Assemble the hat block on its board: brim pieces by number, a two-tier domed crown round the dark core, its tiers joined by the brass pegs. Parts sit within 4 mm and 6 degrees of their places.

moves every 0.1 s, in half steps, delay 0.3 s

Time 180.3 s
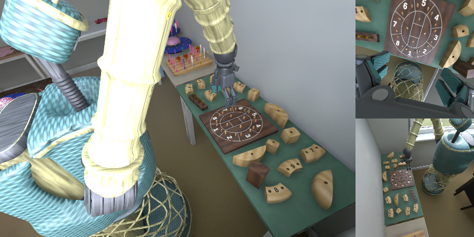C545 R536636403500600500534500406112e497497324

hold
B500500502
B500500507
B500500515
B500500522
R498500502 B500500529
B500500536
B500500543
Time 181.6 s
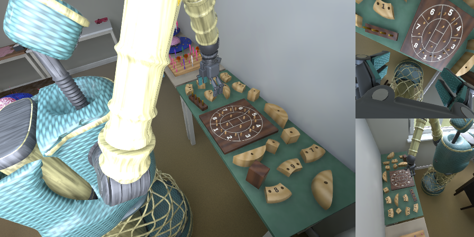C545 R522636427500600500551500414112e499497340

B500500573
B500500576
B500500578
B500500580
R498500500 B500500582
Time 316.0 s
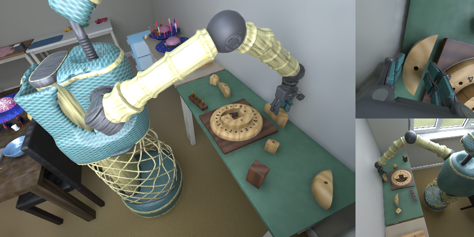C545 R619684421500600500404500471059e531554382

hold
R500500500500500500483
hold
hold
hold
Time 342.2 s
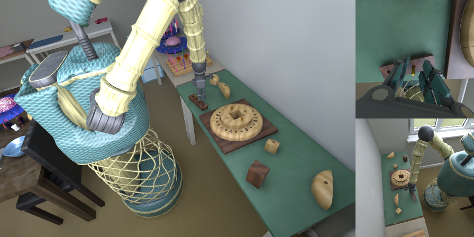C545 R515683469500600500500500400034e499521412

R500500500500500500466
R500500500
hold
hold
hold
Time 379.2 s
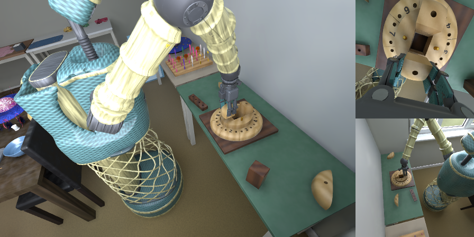C545 R545663413502600501537500407052e502517342

R502500500
hold
hold
hold
R498500500498504504500
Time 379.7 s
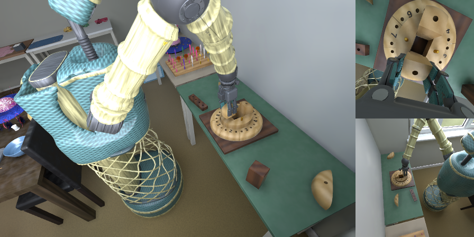C545 R545663413507600503541500409052e501516343

R496502498497510508500
R498508498497510510500
R498514500497508510500
R498518500
R498520500
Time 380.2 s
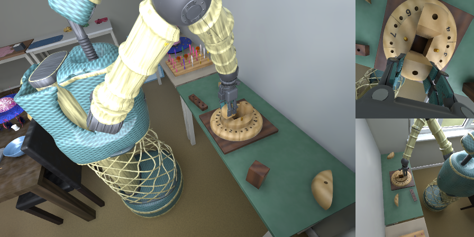C545 R545664413504600502538500407052e502517343

R498524500500500500500
R498524500e514514503
Re512512497
R498508500
hold
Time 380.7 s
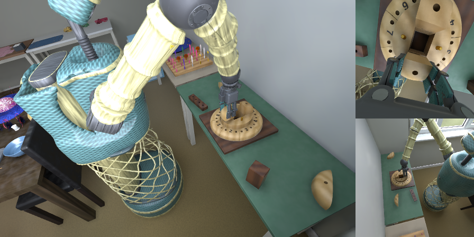C545 R544668413500600500534500406052e506519345

hold
R500502502500500502516
R500500502
hold
hold
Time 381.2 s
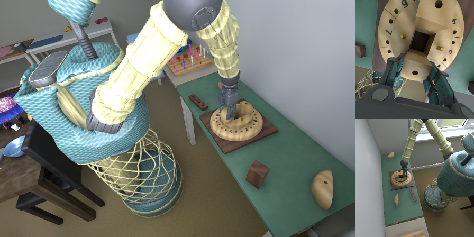C545 R544670413500600500534500406052e507520345

hold
hold
hold
R498492500
R498482500500500498500
R500468500
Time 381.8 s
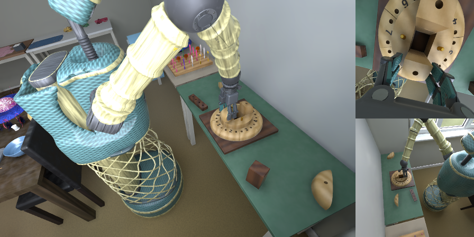C545 R544670413499600500534500406069e507521345

R500460500
R500466500
R500478500500500500460
R504490502500500500460
R506498502500500500460
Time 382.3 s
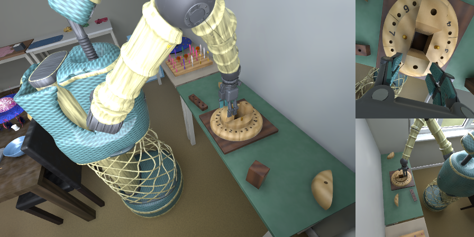C545 R544662413500600500534500406069e503518342

R504502502500500500466
hold
hold
hold
R500506500
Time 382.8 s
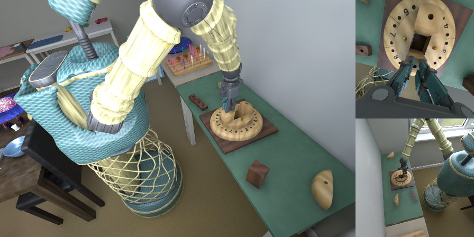C545 R545661413500600500534500406014e502517341

R500512500
R500516500
R498518500e510512503
R496520498
R498524498
hold
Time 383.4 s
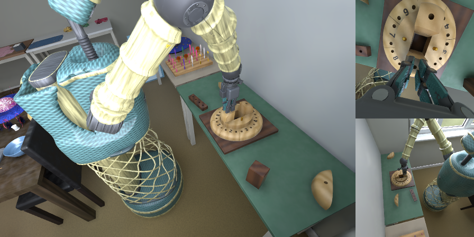C545 R545662413501600500534500406014e503517342

hold
R498504498
R498486498
R498484500
hold
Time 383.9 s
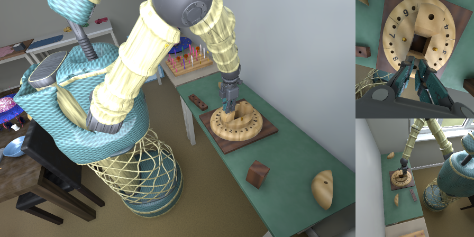C545 R545662413502600501534500406014e503517342

hold
hold
hold
hold
R505490492
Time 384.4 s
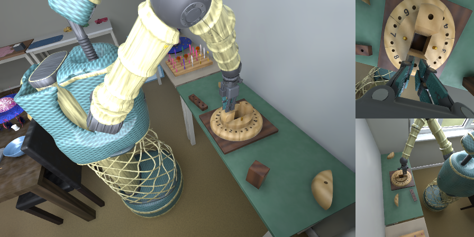C545 R545660413500600500534500406014e502517341

R515484481500496500540
R533484457500490500540e498516448
R549488436500486500540e501526430
R560494423500484500540e501532426
R562498419498484500519e501536428
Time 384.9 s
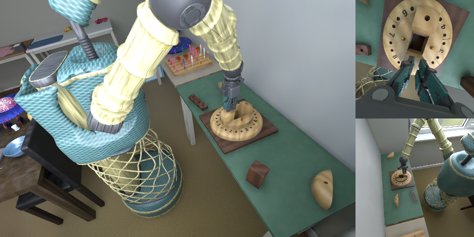C545 R547658411500600500536500407015e501517338

R564502419498484500500
R564504419500484500500
R564506417500482498500e502540442
R564508417498482498500e502542446
R564510419498484498500e505542454
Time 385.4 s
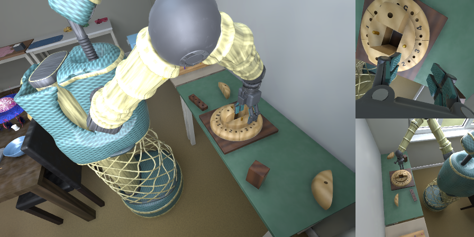C545 R561657393500600500548500412074e501526318

R564512419498484500500
R562512419500482500500
R562512419500482498500e505542464
R562514419498484498500e508544469
R564516421498484498500e510542475
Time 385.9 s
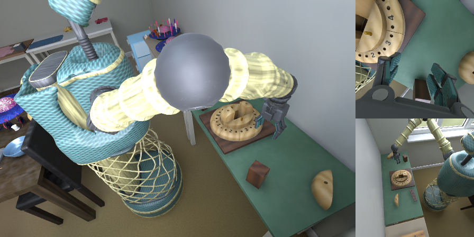C545 R580660368499600500563501422074e502538303

R564518421498482498500e512542479
R562518421500482498500e515544481
R560522421500484498500e517546485
R560524421500484498500e519546491
R561528425498484498500e522548496
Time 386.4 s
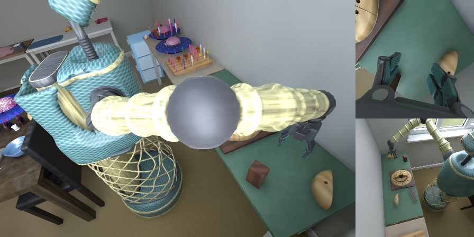C545 R598664345500600500575500434074e505551295

R555530432498486498500
R542530449500488498500
R528526466500492498500
R513518485
R506510496
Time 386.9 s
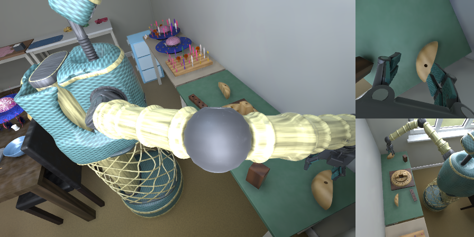C545 R615671324499600500585501447074e510564292

R502506502
hold
R498500502
hold
hold
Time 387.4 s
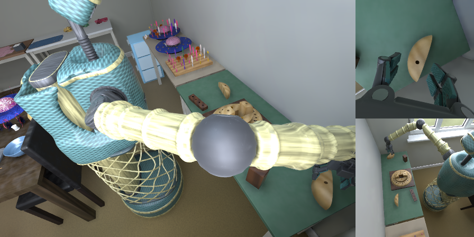C545 R619676319500600500586500450074e513569293

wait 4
R500498502
hold
hold
hold
R500510504500498500500
R502524504
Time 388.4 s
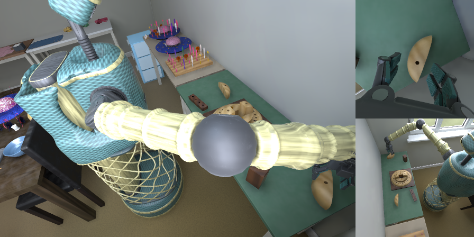C545 R619677319500600500586500450074e513569293

R504540504498498500500
R504548502500496500500
R502552502500498500500e514534501
R500548500
R498538502
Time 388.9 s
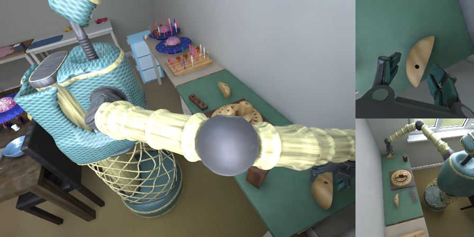C545 R620683319500600500587500451074e515571294

R498524502
R498510502
hold
hold
R500498500500500500467
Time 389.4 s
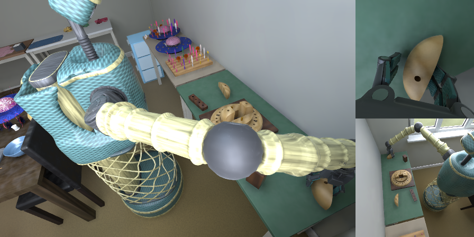C545 R620694319500600500587500451074e518577295

hold
hold
hold
hold
hold
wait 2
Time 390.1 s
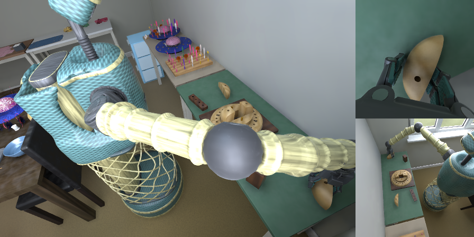C545 R620694319500600500587500451050e518578295

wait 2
R496486506
R491470517500502500500
R479454538500506500500
R464444559500510500500
R457442575500514500500e482444505
R452446582500516500500e483446509
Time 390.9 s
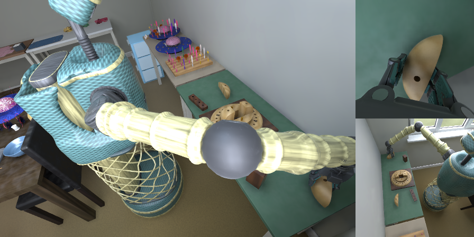C545 R619690321500600500587500450050e517575295

R450452586500516502500e485446517
R450454586500514502500e490448521
R450456588500514502500e490448525
R448460588500516500500e490450527
R449462590500516500500
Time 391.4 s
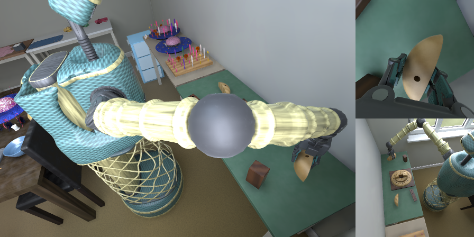C545 R606676343500600500579500439050e512560297

R449462590502516502500
R447464590502516502500
R447466590500516500500e495454542
R447466590500516500500e495458544
R449468592502516502500e496458548
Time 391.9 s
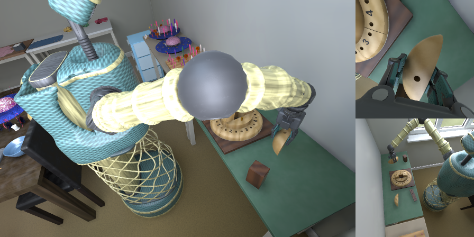C545 R592666366500600500569500428050e510546306

R449470592502516502500e496458554
R447472592500516500500e496458558
R447474592500516500500e494460561
R447478592502516502500e495464563
R447480592502516502500e495466567
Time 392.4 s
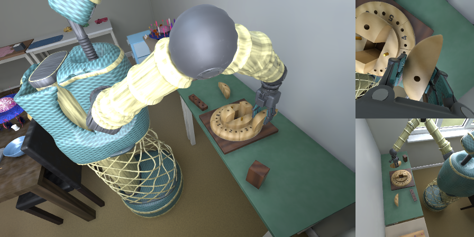C545 R579658389500600500558500419050e508533320

R445484592500516500500e493466571
R445490592500516500500e496470575
R446498588502516500500e498476574
R459508571502514500500e501486562
R472518550500510502500
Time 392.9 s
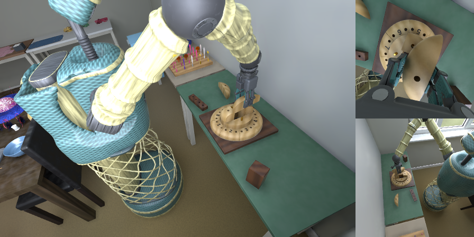C545 R562653416500600499543499410050e506522339

R486518527
R495512510
R498508502502500500500
hold
hold
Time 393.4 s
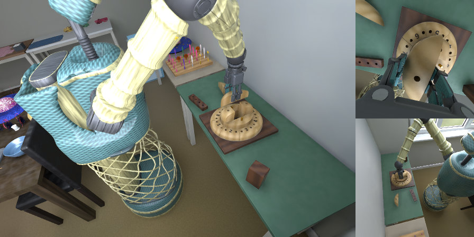C545 R554656431500600499534499406050e506518355

hold
hold
R500508500
R502518500500502500500
R502530500
R502536500
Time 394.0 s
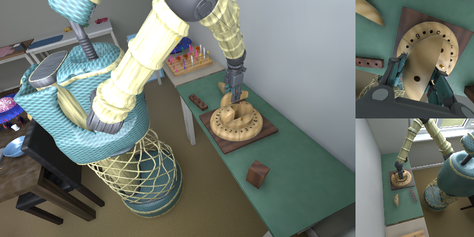C545 R554657431500600500534500406050e507519355

R500538500
R500536498e517518513
R500530498e515516509
R500524500e511512509
R498530500e511514513
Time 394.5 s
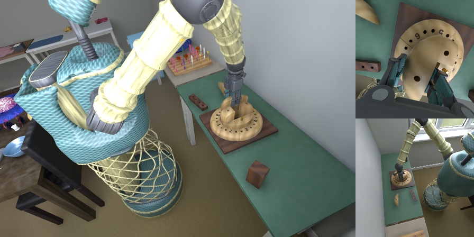C545 R554665431500600500534500406050e510522359

R498538500e515518513
R500528502e511514509
R500520502e509510507
R500514502e506506504
Re506506502
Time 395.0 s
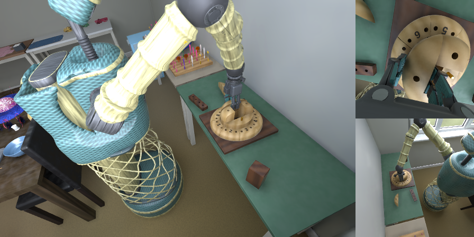C545 R554672430500600499533499406050e513525362

hold
hold
R500506502500500500516
R500500502
hold
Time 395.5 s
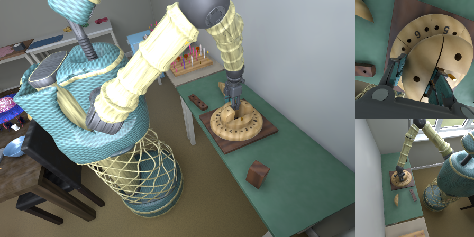C545 R554673430500600500533500406050e514526362

hold
hold
hold
hold
hold
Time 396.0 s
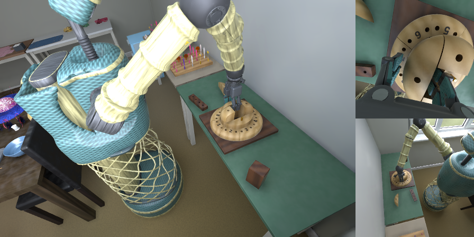C545 R554674431500600500534500406066e514526362

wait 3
R500500500
hold
hold
R500484500
R500466500
R498436500e476474472
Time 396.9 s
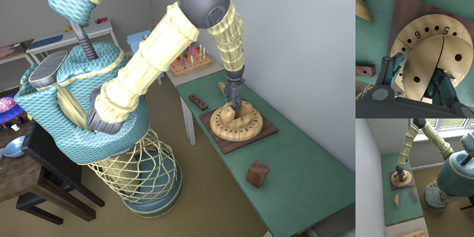C545 R554673430500600500533500406066e514526362

R498416504500496500500e467470462
R502412524500484500500e474478474
R504426552500470500508e494494494
R508458582498452500500e520516523
R512490601498438500500e541540545
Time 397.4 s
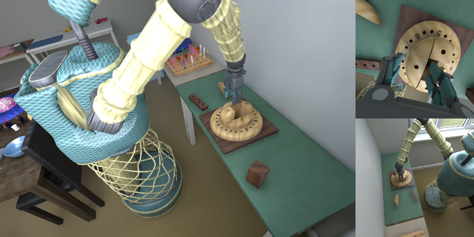C545 R554658431500600500536500407066e509520356

R512512609500434502500e548552557
R510520610500436500500e549556561
R508526608500436500500
R508532606502436500500
R510542604502438500500
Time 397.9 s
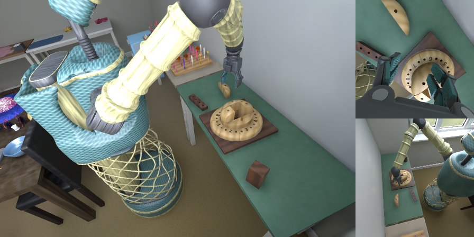C545 R557652456500600499577500437074e514526363

R508546602502440500500e539574569
R507556596502442498500e537578567
R506562586502448498500e531576568
R505562564502462500500
R503556542502476500500
